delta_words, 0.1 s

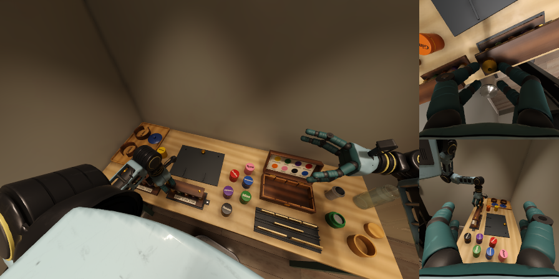R 284 338 219, -97 12 22, 20 -15 97, 112, tips 19 -66 131, 19 66 131, -19 66 131, -19 -66 131. L -196 620 248, 3 100 0, 76 -2 -65, 30, tips 18 22 131, 19 -23 131, -19 -22 131, -19 22 131. Base. Camera 748, 0 78 63, 100 0 0

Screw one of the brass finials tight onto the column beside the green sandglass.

R right 0 L right 12 up 1 near 5 ccw 40 tipleft 1 open 1i500500500m500500500r500500500 B500500500
